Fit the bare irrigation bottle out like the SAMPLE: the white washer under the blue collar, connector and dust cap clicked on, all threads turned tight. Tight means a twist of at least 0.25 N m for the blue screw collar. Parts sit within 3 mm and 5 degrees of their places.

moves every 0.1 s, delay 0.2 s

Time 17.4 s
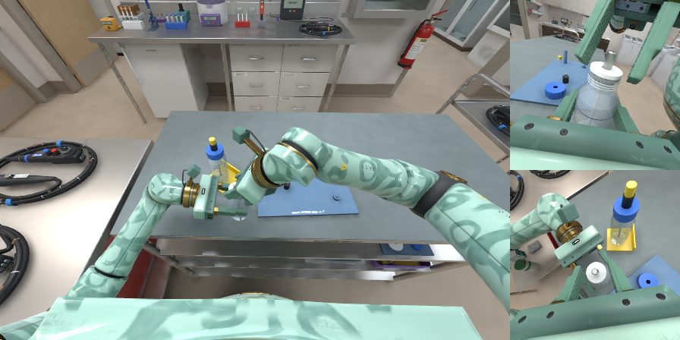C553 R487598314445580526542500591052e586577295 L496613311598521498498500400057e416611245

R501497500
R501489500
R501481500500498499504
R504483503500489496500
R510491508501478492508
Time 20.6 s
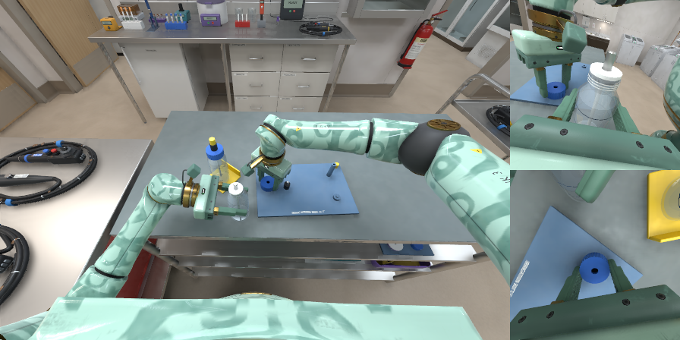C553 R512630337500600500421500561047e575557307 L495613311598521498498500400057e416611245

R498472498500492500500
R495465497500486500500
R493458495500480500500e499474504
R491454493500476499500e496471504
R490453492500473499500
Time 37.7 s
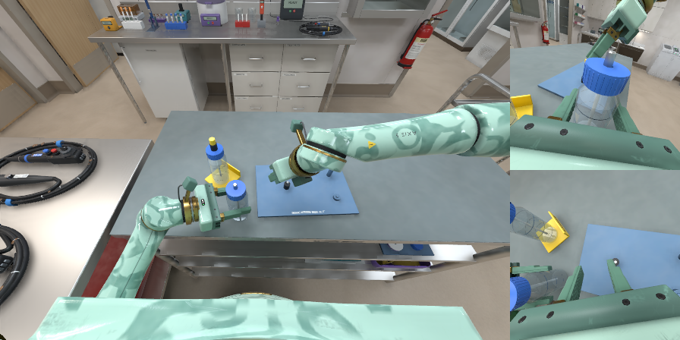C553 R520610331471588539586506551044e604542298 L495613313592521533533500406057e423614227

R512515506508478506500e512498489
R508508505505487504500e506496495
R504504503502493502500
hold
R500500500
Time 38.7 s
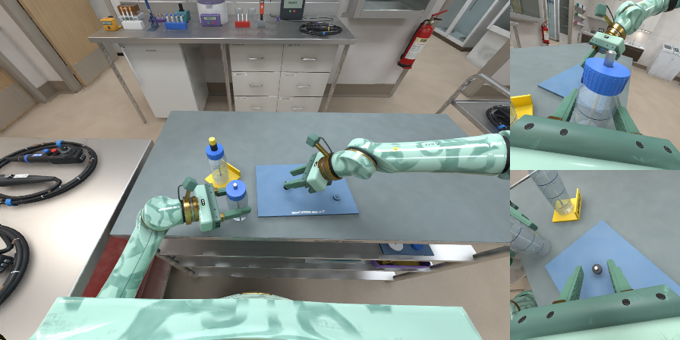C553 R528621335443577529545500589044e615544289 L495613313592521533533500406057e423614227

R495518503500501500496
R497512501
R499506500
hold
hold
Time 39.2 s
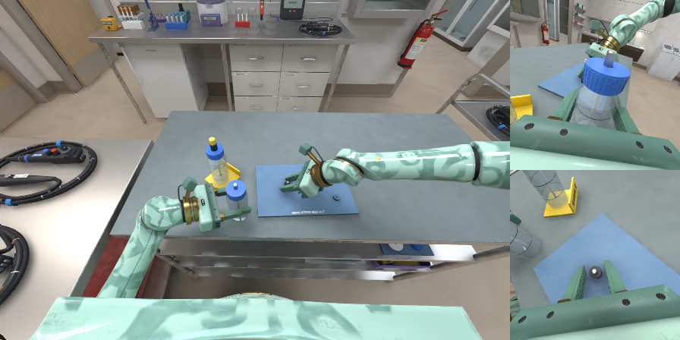C553 R526630336444577529546500589034e612551291 L495613313592521533533500406057e423614227

R501500500500500500466
hold
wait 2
R500498499
R499489499
R498478499
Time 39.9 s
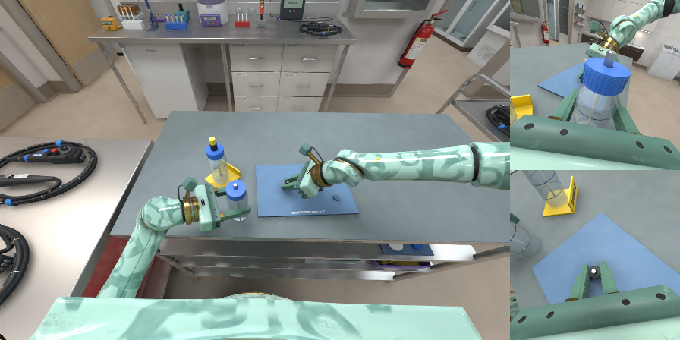C553 R526630336443577529546500589019e612551291 L495613313592521533533500406057e423614227

R495465495500499500500e504477500
R490455491
R488451489
R486451488500499500500
R481454484500498500500
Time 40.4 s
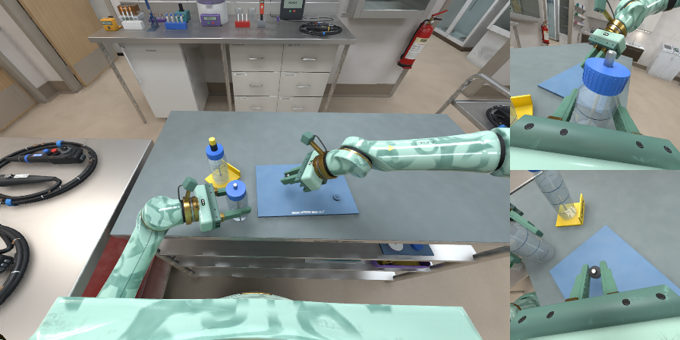C553 R524616335443577529546500589019e614543290 L495613313592521533533500406057e423614227

R476457480e490475507
R470468475499499499500e483480513
R464478471e479489517 L500501500
R461489469500498500500e473498520
R463497469e469501521
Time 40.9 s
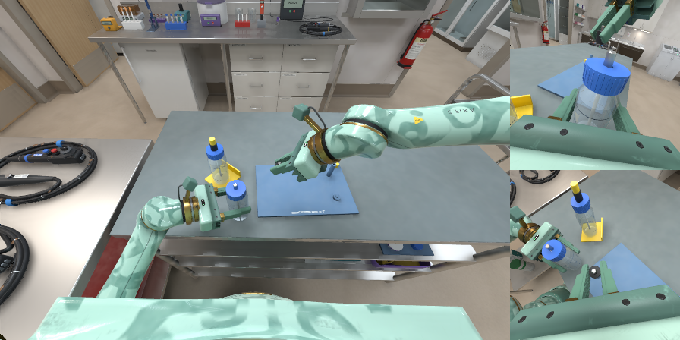C553 R512592325443577528544500590019e611531292 L495613313592521533533500406057e423614227

R470501475
R480501484
R490500492
R497500497
hold
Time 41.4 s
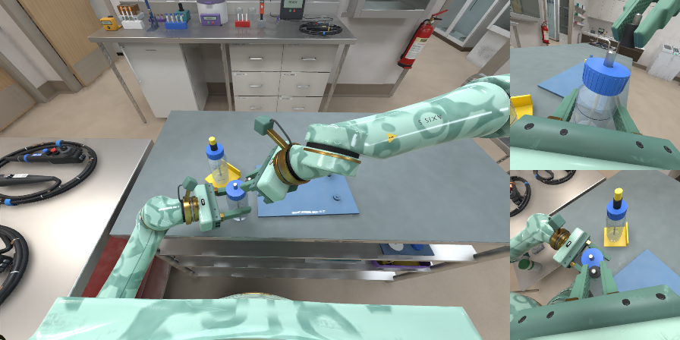C553 R495590311443577527543500590019e597531302 L495613313592521533533500406057e423614227

hold
R493500503
R486501507
R483502508
R486502507500499500500
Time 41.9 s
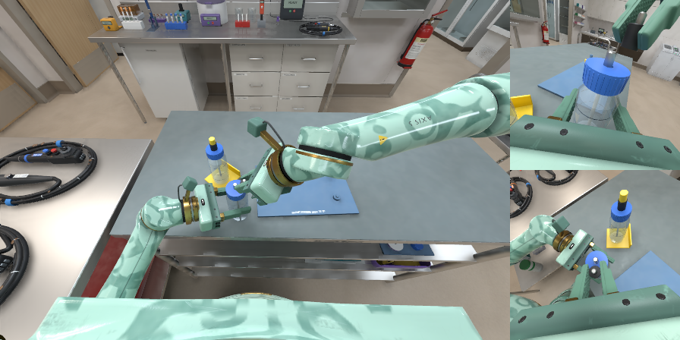C553 R492590311442577527543500590019e594531303 L495613313592521533533500406057e423614227

R491502505
R495502503
R497502501
R499503500
R499505500
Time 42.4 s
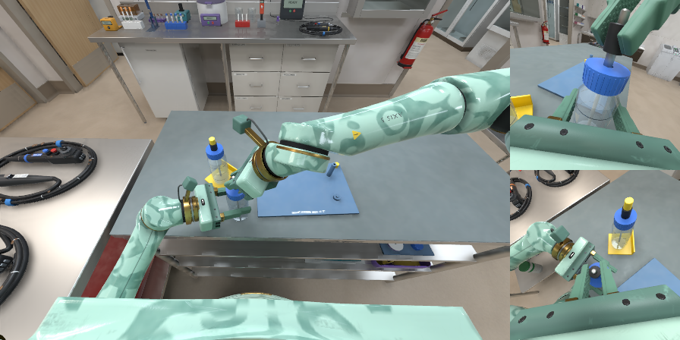C553 R486591314442577527542500591019e588532305 L495613313592520533533500406057e423614227

R499507500
R499509500
R499512501
hold
hold
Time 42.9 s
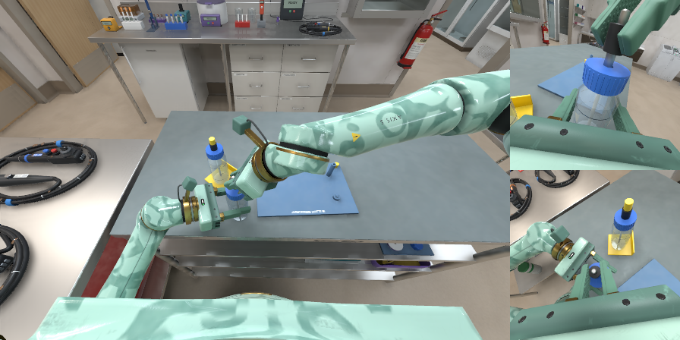C553 R486591314442577528542499591019e588533306 L495613314592520533533500406057e423614227

hold
hold
R499506500
R499509500
R499512501
R498513501
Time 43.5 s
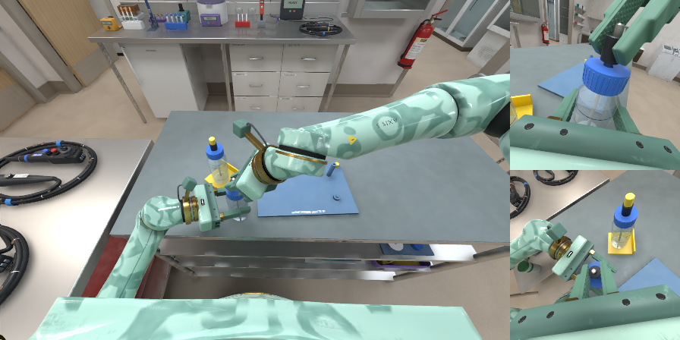C553 R486594314442577527542500591019e588534306 L495613313592520533533500406057e423614227

R498511501
R498513501
hold
hold
R499507500e497500501
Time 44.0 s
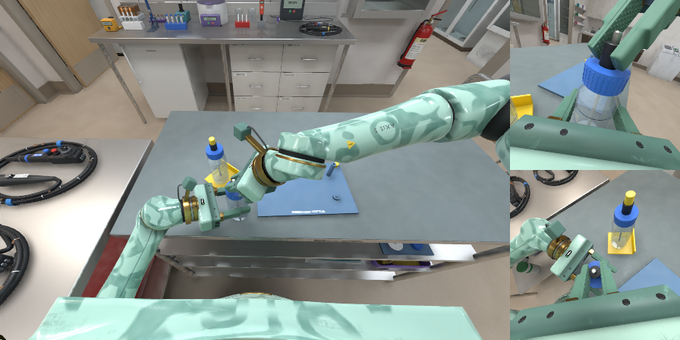C553 R486595315442576528542499591019e588536306 L495613314592521533534500406057e423614228

R500503500e498497500
R500500500e499497500
R500498499e499495501
hold
hold
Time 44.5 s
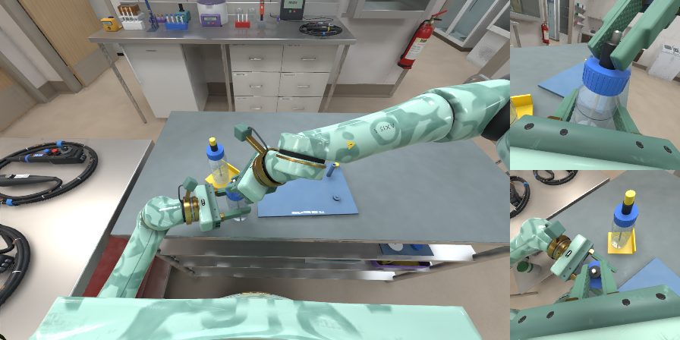C553 R486595314442577527542500591019e588535306 L495613313592521533533500406057e423614227

hold
hold
R500500500
R500502500500500501517
hold
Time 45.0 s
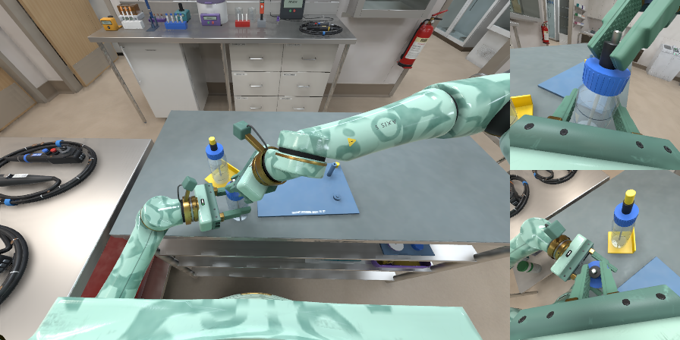C553 R486595314443577527542500591019e588534306 L495613313592520533533500406057e423614227

hold
R500501500
R500499500
R500490500
R503480501
R515477506500501500500
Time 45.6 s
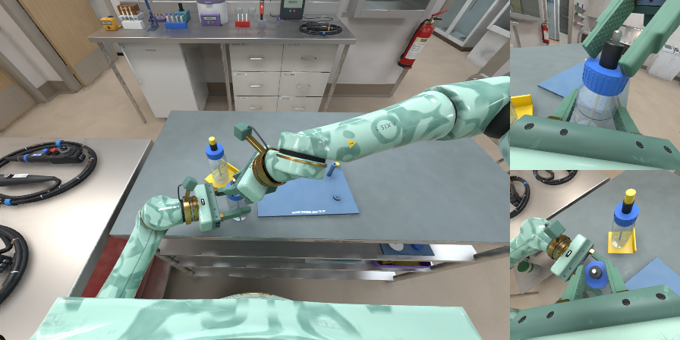C553 R486595314442577527542500591036e588535306 L495613313592521533533500406057e423614227

R528480513500502500500
R539487519500503500500
R546495523501503500500e541495475
R549499524501503501500e541496471
R549499524500503501503e538499470
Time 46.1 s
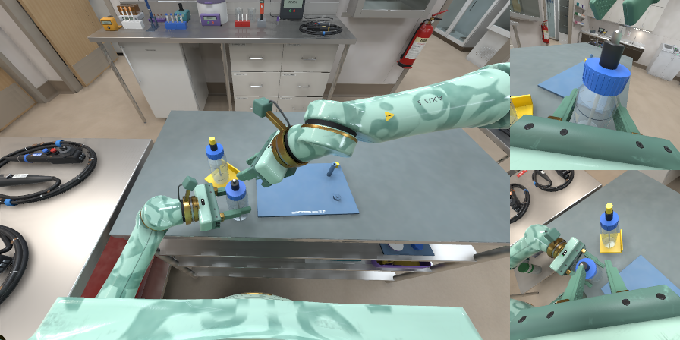C553 R497585319443577528545500589036e600528300 L495613313592521533533500406057e423614227

R548499524500504500500e531502472
R548499525500504500500e528501472
R548498525500503500500e525504473
R550499525501504500500e523505473
R549499525501504500500e517505477
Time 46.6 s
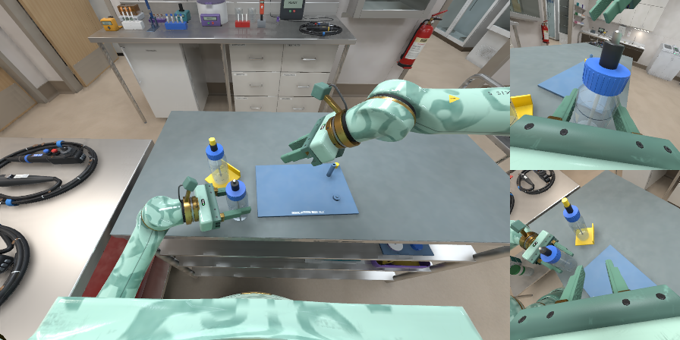C553 R524585333443576533550500587039e619529284 L495614313592521533533500406057e423614227

R549498525501503500500e514504480
R549499524500503500500
R549500525500504501500
R548498525501504501500
R548502523501503500500
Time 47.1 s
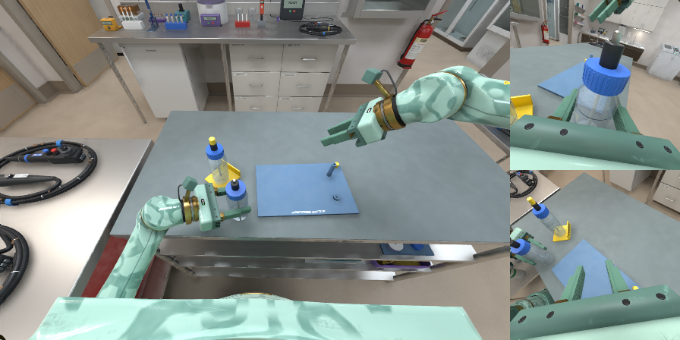C553 R554584347445575537556500583039e629532270 L495613313592521533533500406057e423614227

R540515520501503500500
R529531515
R515544509
R504550503
R500554500500501500500e494517509
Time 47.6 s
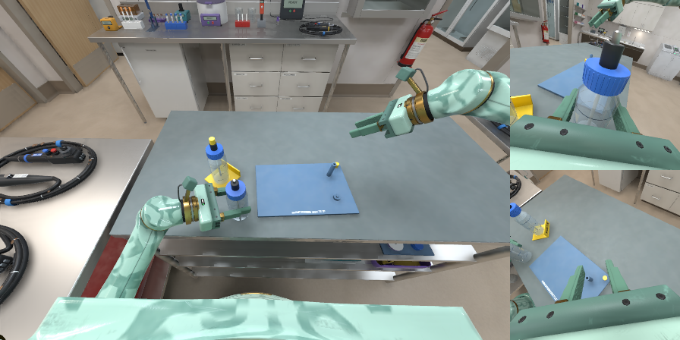C553 R574590357446574540560500580039e630536269 L495613313592521533533500406057e423614227

R499552500
R500540500
R499528499
R499514499
hold
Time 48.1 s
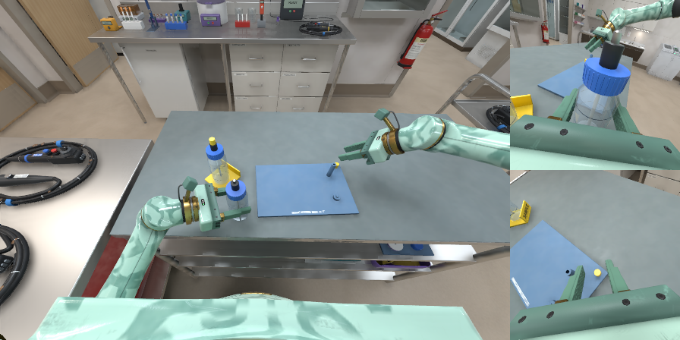C553 R575617358446574540560501580039e627546274 L495613313592521533533500406057e423614227

hold
hold
R497509501
R494519501500500500495
R494522501
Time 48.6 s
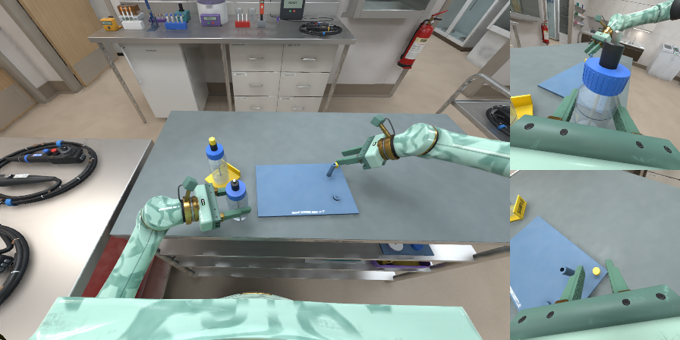C553 R575621358446574540560500580039e627548274 L495613313592521533533500406057e423614227

R496520501500500500496
R498513501
R499506500
R500502500
R500502500500501499470
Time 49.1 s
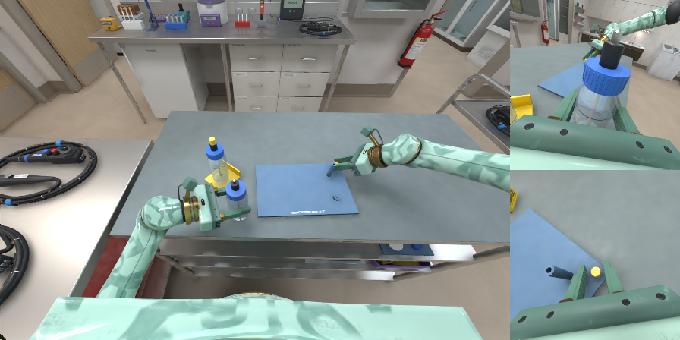C553 R573630358446574540560500580030e624554277 L495613313592521533533500406057e423614227

hold
R499502499499500500500
hold
R499496499
R499486499
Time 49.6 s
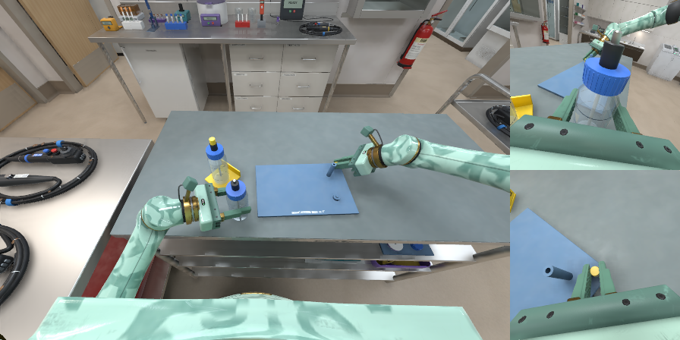C553 R573630358447574541561500579015e624554277 L495613313592521533533500406057e423614227

R497470498500499500500
R493457495500497500500
R491451494500496500500
R490448493499496500500
R488448492499496500500
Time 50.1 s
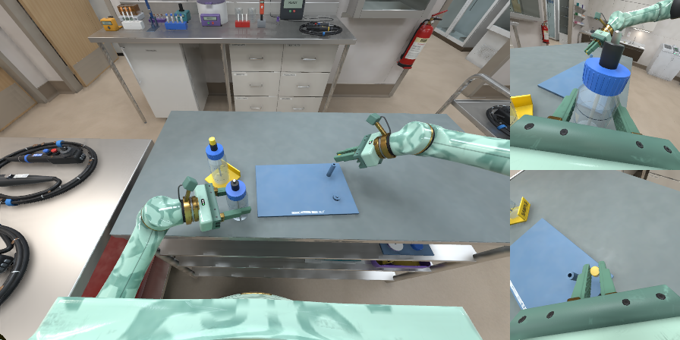C553 R571616357446574540559500581015e626547275 L495613313592521533533500406057e423614227

R485449491500496500500e504476494
R480452488500496500500
R473456483499496500500
R466467479499496500500
R460477476500496500500
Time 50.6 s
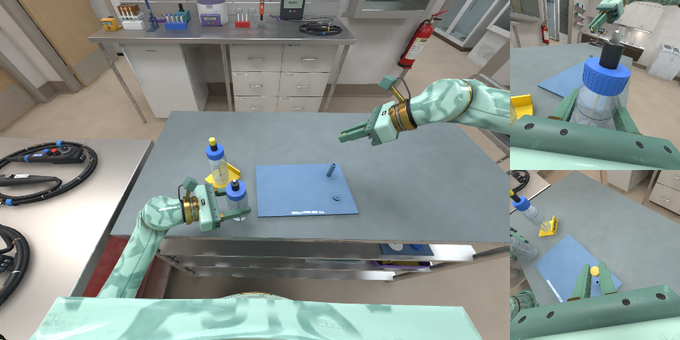C553 R562589352444574536553500585015e629535271 L495613313592521533533500406057e423614227

R456487473500497500500
R454496472500498500500
R453501472500497501500e490493516
R454503472e486492519
R454504472499498500500
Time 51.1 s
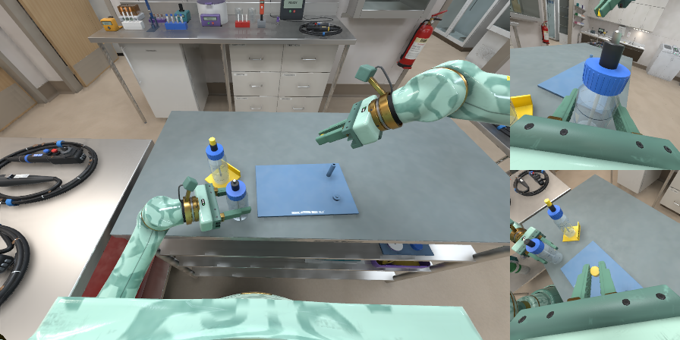C553 R540581338442575533549499587015e627529274 L495613313592521533533500406057e423614227

R454504471499498500500
R454504472500498500500
R455504472500498501500
R455504472500498501500
R455504473500498500500e463502530
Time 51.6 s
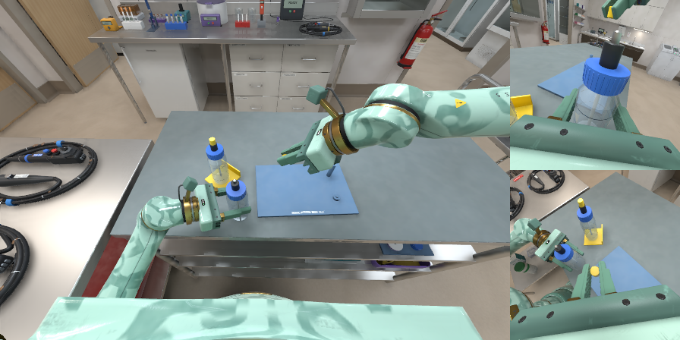C553 R514583323441575531545499589015e617526286 L495613313592521533533500406057e423614227

R461503477500498500500e465499525
R472502483 Le501500499
R484501489500499501500
R494500496
hold
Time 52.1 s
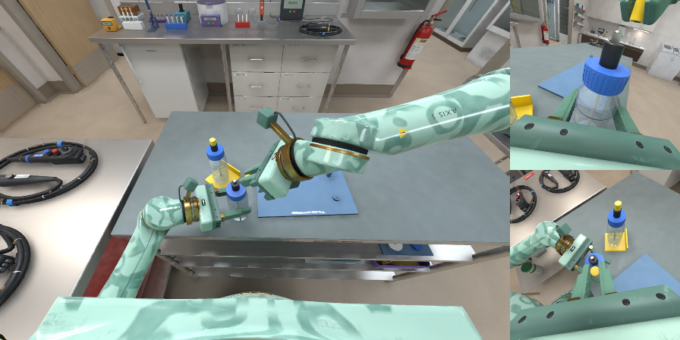C553 R494585311440575529543500590015e599527300 L495613313592521533533500406057e423613227

hold
hold
R494501504
R488501507
R486501508
R488502506
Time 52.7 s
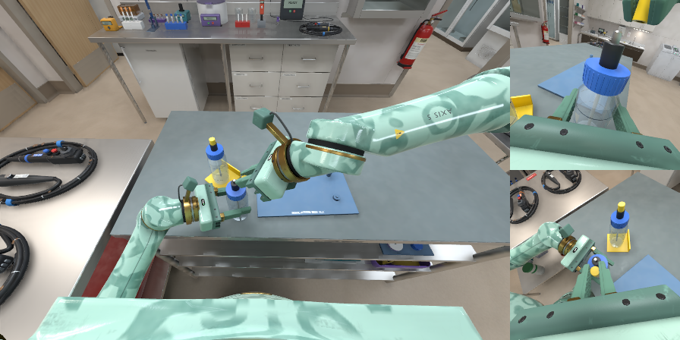C553 R492585312439574528542500591015e595528302 L495613313592521533533500406057e423614227

R492503504
R495503503500500500500
R498503501
R500503500
R500503500
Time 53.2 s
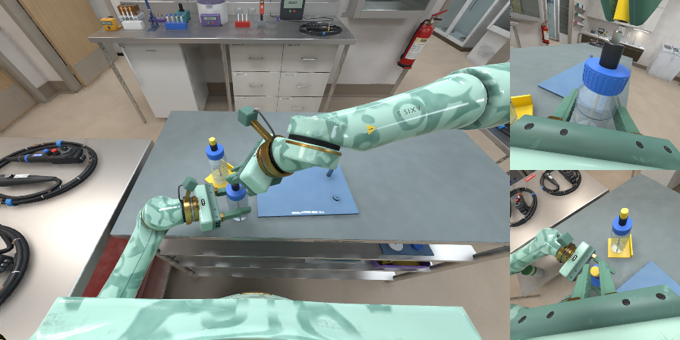C553 R487586314439574528542500591015e591530304 L495613313592521533533500406057e423614227

R500504500
R500505500
R500504500
R500502500
hold
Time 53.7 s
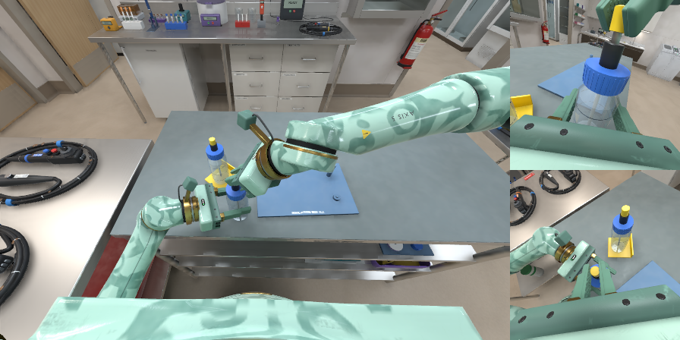C553 R487588314439574528542500591015e590531304 L495613313592521533533500406057e423614227

hold
R500503500
R499506500
R499506501
R499507501e497502501
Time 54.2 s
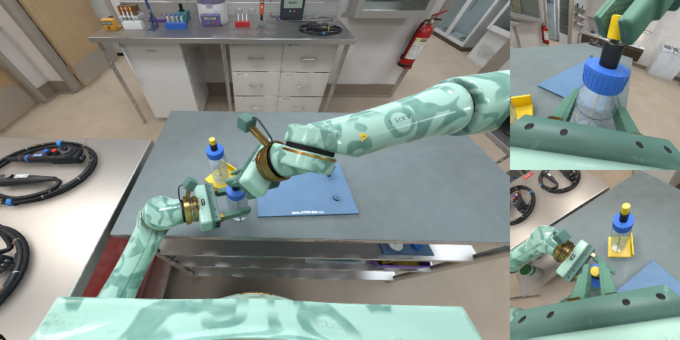C553 R487590315439574528542500591015e590532305 L495613313592521533533500406057e423614227

R499508501
R499509501
hold
hold
R500505500
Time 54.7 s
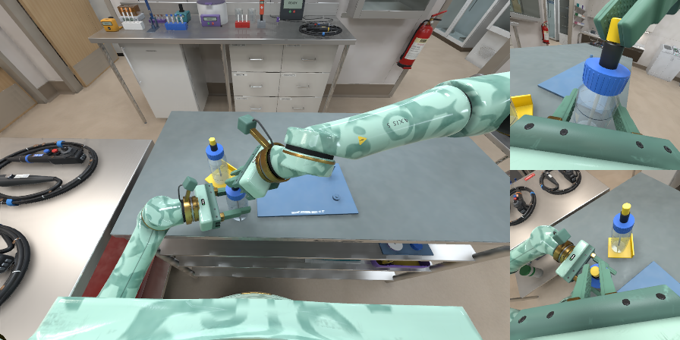C553 R486590315438573529542499591015e590533305 L495614314592520533533500406057e423614228

R500502500
R500500500
R500498500
hold
hold
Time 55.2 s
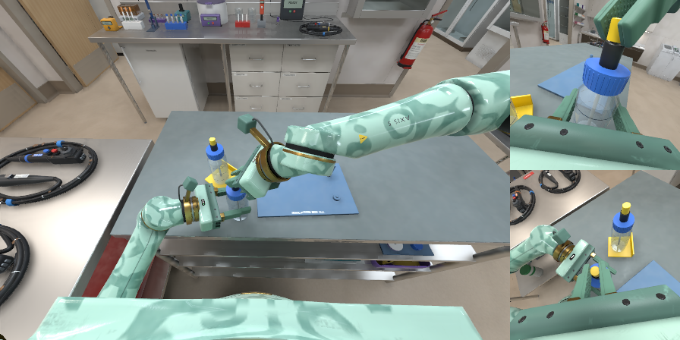C553 R487590314439574528542500591015e590532305 L495613313592521533533500406057e423614227

hold
R500499500500500500510
hold
hold
hold
R500499500
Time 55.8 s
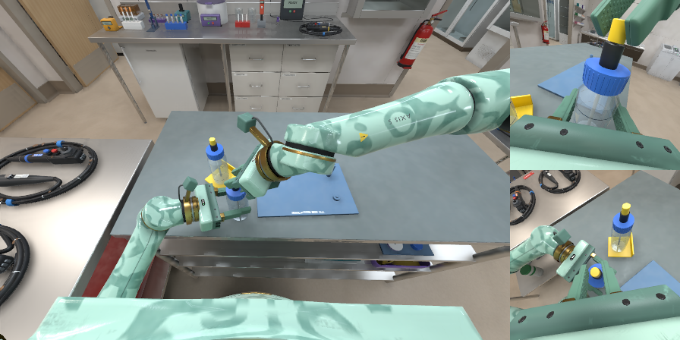C553 R487590314439574528542500591025e590532305 L495613313592521533533500406057e423614227

R500497500
R501496500
hold
hold
R500500500500500500475
hold
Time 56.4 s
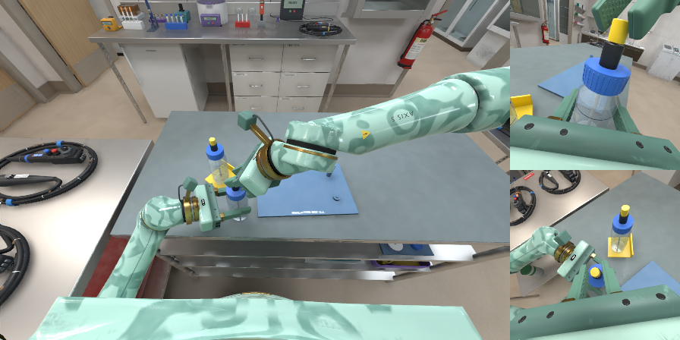C553 R487589315439574528542500591025e591531304 L495613313592521533533500406057e423614227

hold
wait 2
R499503500
R499506500
R499508501
R499509501
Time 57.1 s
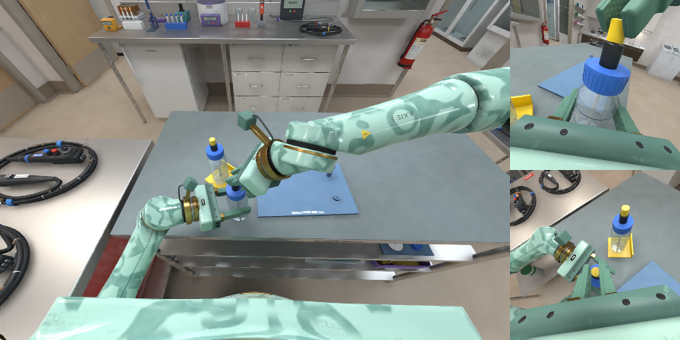C553 R487589315439574528542500591015e590531305 L495613313592521533533500406057e423614227

hold
hold
R499509502
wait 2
R500506501
R500502500
